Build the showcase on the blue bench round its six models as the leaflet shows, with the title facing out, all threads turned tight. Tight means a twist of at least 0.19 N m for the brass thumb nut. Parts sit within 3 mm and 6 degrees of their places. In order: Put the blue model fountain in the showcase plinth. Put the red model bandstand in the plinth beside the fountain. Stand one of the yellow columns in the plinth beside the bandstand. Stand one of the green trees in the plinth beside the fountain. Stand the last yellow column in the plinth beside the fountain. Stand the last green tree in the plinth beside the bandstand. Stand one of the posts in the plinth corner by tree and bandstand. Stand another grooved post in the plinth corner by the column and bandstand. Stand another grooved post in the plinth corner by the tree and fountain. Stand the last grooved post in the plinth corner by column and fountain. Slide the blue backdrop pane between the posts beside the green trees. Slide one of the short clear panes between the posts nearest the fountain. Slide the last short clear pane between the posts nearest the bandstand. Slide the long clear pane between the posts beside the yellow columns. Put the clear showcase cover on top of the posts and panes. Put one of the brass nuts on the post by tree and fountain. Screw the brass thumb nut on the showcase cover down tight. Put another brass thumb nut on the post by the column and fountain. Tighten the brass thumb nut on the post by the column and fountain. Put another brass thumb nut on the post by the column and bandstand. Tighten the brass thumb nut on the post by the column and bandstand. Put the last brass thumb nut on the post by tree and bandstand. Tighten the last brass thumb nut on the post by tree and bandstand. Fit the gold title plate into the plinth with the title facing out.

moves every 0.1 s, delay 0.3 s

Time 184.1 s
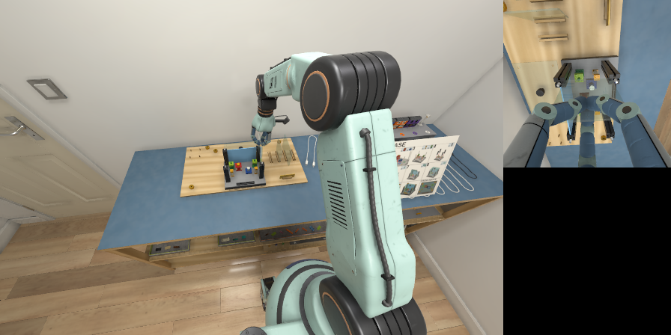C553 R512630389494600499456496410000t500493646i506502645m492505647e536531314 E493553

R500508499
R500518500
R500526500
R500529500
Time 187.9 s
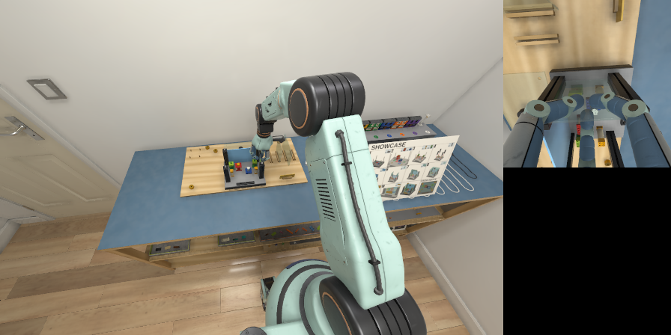C553 R512654389495600498456496410012t500487646i512505645m487507647e534541322 E493553

R527481525500498498500
R537495534501498498500
R541502538501497498500
R540503537501497498500
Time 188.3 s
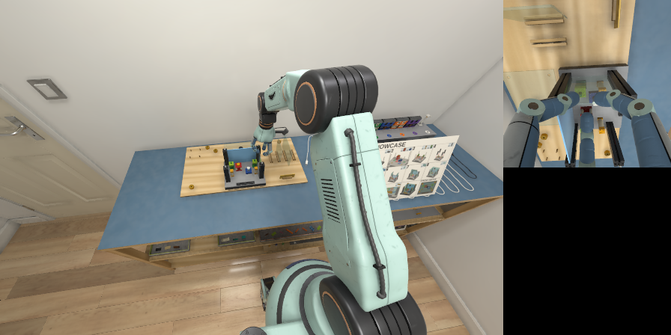C553 R517642393495600499457497410025t500479647i517510646m482510647e537539321 E493553

R534509532500498498500
R527515525500498498500
R517518516501499498500
R508517507
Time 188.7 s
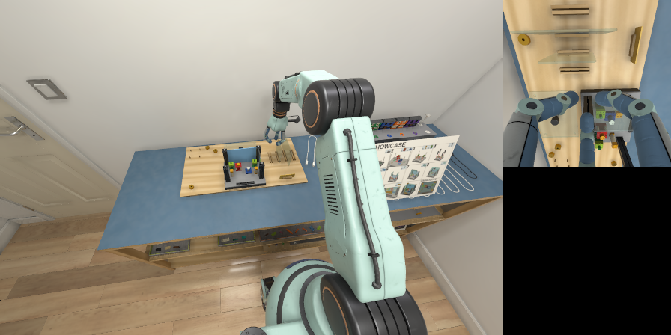C553 R534642409498600500461499408026t500479647i518510646m482510647e544551330 E493553

R502511502
R500504500
hold
hold
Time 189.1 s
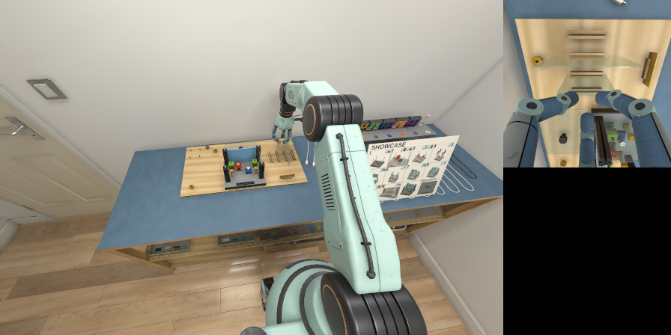C553 R541650415500600500462500407026t500479647i518510646m482510647e546558334 E493553

R500507500
R500514500
R500519500
R499520500
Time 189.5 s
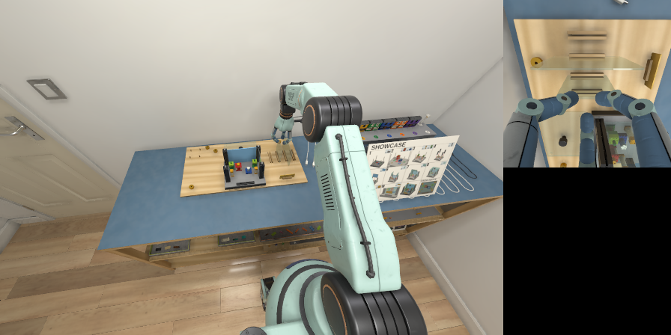C553 R540650415500600500462500407026t500479647i518510646m482510647e546559334 E493553

R499517500
R500512500
R501506500
hold
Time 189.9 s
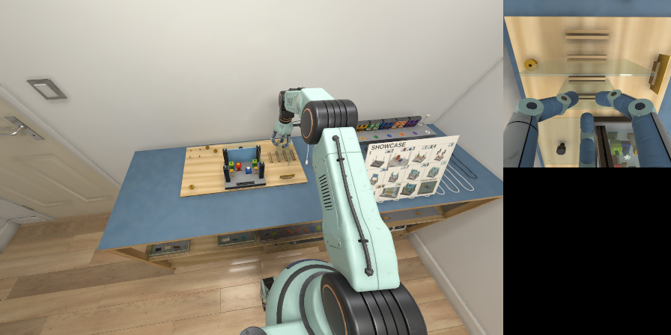C553 R540658415500600500462500408026t500479647i518510646m482510647e546563336 E493553

hold
hold
Rt500505500i496498500m504498500
hold
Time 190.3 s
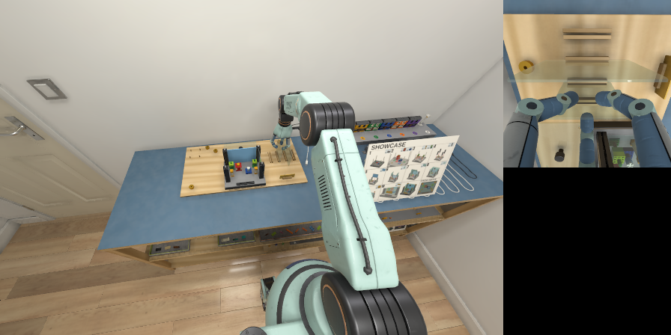C553 R540661415500600500462500408026t500479647i518510646m482510647e546563336 E493553

Rt500505500i496498500m504498500
Rt500505500i496498500m505497500
Rt500505500i496498500
Rt500505500i496497500m505497500
Rt500505500i496497500m505497500
